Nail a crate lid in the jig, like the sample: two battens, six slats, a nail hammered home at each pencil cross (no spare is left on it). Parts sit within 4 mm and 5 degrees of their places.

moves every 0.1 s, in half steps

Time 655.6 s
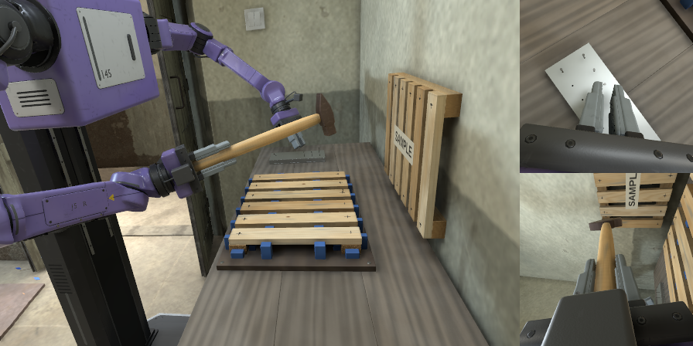C521 R485551414594479527524597492025e399534328 L531587523535582454421500439013e449492573

hold
R496494499
hold
R498496499508500496500
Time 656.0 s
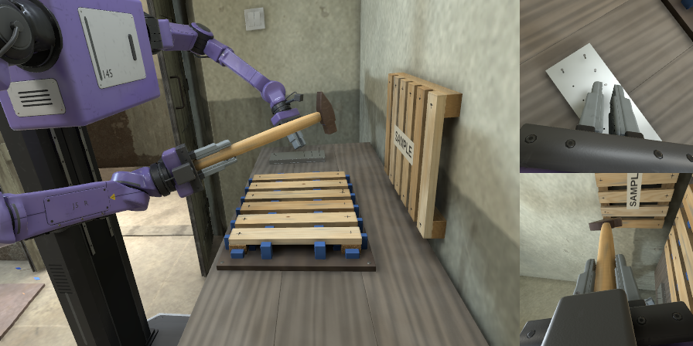C521 R485550414594478527524597492025e399534328 L531587523535582454421500439013e449491573

R504498498517500500500
R504496498522500500500
hold
R524576507503500521500
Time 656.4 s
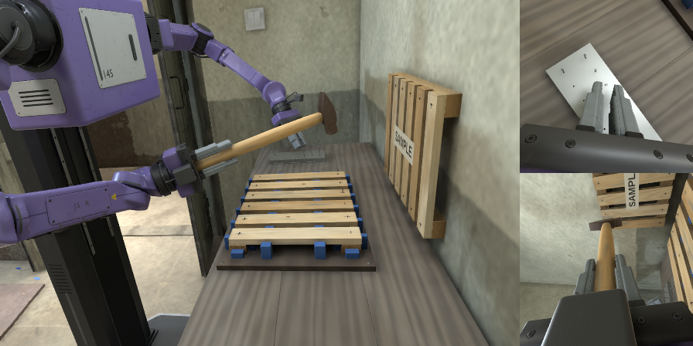C521 R486550413595478525522597500025e398534329 L531587523535582454421500439013e449492573

R569722520484500566500
R561702520486500560500
R500500500502500497500e494502501
R447334486517498444500e470464465
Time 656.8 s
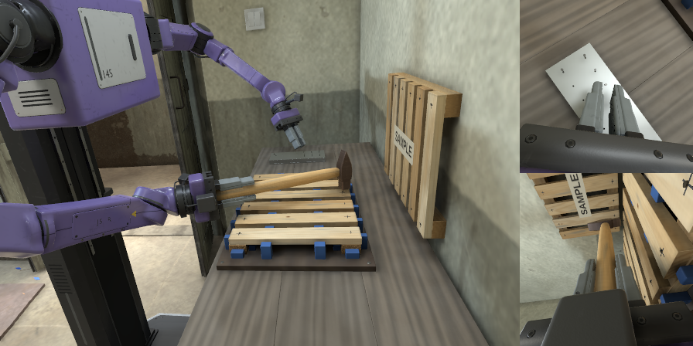C521 R493573416597500525501600495025e402540334 L531587523535582454421500439013e449491573

R438320482514500447500
R485464497505500482500
R555680518486500553500
R561688520485500558500
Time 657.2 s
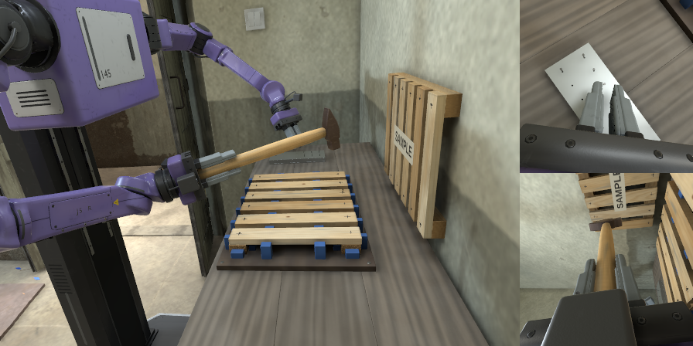C521 R489561414596490525511599498025e399537332 L531586523535581454421500439013e449492573

R503494502501500496500e497498498
R448330484515500442500e474462463
R436318480514500447500e469454457
R459382489e486478478
